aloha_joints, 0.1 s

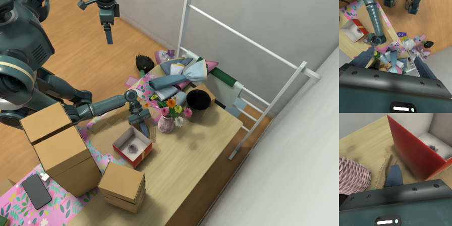R joints 26 0 -25 66 134 89 90, 547 -261 22, 34 -76 -56, -91 -41 0, 0. L joints 129 11 -98 79 -53 97 -112, 416 -4 463, 0 0 -100, 0 100 0, 110. Torso joints 356. Camera 521 -829 1197, 11 50 -86, 99 -9 8
[2.246, 0.184, -1.704, 1.381, -0.918, 1.694, -1.948, 1.00, 0.448, -0.009, -0.442, 1.151, 2.340, 1.558, 1.569, 0.00, 0.356]

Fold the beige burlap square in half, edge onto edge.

[2.246, 0.184, -1.704, 1.381, -0.918, 1.694, -1.948, 1.00, 0.468, -0.025, -0.444, 1.116, 2.334, 1.554, 1.579, 0.00, 0.356]
